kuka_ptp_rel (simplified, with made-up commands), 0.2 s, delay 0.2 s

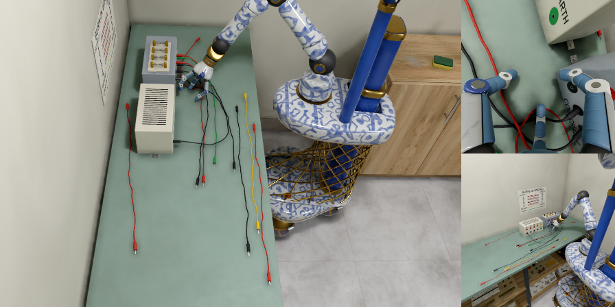R joints 18 38 11 112 -103 -20 135, 602 18 32, 48 36 -80, 75 -64 16, 80, tips 0 -46 147, 40 23 146, -41 31 145. Torso joints 488. Base. Camera 436 1528 1397, -2 -65 -76, -100 -6 7

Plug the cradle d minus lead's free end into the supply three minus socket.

PTP_REL {A1 -1.54, A2 -0.23, A3 2.21, A4 0.91, A5 4.85, A6 2.81, A7 -2.68}
GRIP(79.4)
SET_middle({middle_x 0.6, middle_y -3.0, middle_z 0.2})
